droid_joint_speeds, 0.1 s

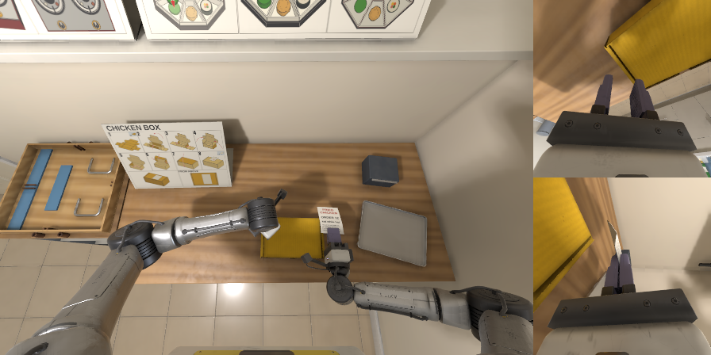R joints 13 49 -90 114 -64 -82 23, 303 -223 153, 97 -5 -24, 24 -1 97, 0. L joints 34 19 -77 110 38 -98 34, 323 10 170, 0 0 -100, -72 -69 0, 30. Torso joints 612. Base. Head 0 69. Camera 216 0 885, 36 0 -93, 0 -100 0

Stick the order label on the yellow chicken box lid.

[-0.09, -0.41, -0.11, 0.00, -0.12, -0.21, -0.30, 1.00, 0.01, -0.01, 0.01, 0.02, 0.01, -0.02, 0.01, 0.68, -0.010, 0.000, 0.000, 0.00, 0.00, 0.00]
